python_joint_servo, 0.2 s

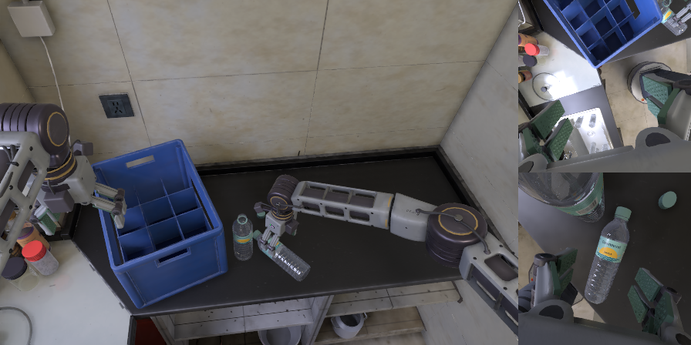R joints 82 -4 -103 53 -88 75 -162, 618 120 127, -1 1 -100, 65 -76 -1, 90. L joints 2 121 7 95 122 -96 8, 467 533 523, 0 0 -100, 0 -100 0, 112. Torso joints 441. Camera 55 265 1088, 66 -9 -75, -12 -99 1
right.servo_j([1.435, -0.077, -1.799, 0.929, -1.542, 1.305, -2.831])
right.gripper.move(0.090)
left.servo_j([0.038, 2.113, 0.123, 1.655, 2.126, -1.667, 0.136])
left.gripper.move(0.112)
torso.move(0.441)

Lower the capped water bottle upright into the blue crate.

right.servo_j([1.396, -0.095, -1.815, 0.880, -1.554, 1.277, -2.846])
